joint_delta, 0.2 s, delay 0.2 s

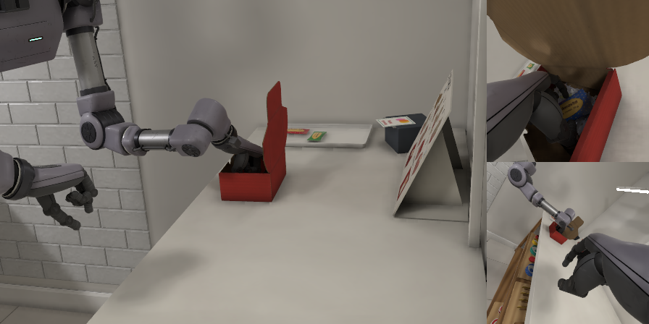R joints 17 24 107 84 -95 -64, 476 -199 161, 13 37 -92, -2 93 37, 13, tips 15 27 124, 22 66 125, 5 44 74, -11 40 66, -27 38 59. L joints 6 -6 91 -42 -88 75, 452 335 15, 0 0 -100, -23 -97 0, 28, tips 15 -17 109, 24 -76 110, 5 -44 67, -12 -41 59, -27 -39 53. Torso joints 477. Base. Camera 1304 -819 588, -57 75 -34, 81 58 -8

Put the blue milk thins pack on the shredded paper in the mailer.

R500500500500500500501t500500500i500500500m500500500r500500500l500500500 L500500501500500500502t500501500i500499500m500500500r500500500l500500500 B500500500
